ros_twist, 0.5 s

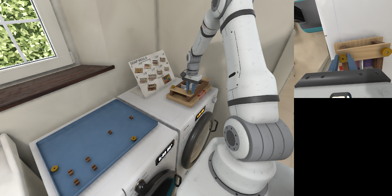R 434 -377 960, -1 0 -100, 100 -5 -1, 27. Base. Camera 78 351 1424, 61 -57 -54, -71 -70 -7

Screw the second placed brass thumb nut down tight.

twist: {linear: {x: 0.000, y: 0.000, z: -0.001}, angular: {x: 0.00, y: 0.00, z: -0.59}}
gripper: {position: 0.000}
cmd_vel: {linear: {x: 0.000, y: 0.000}, angular: {z: 0.000}}
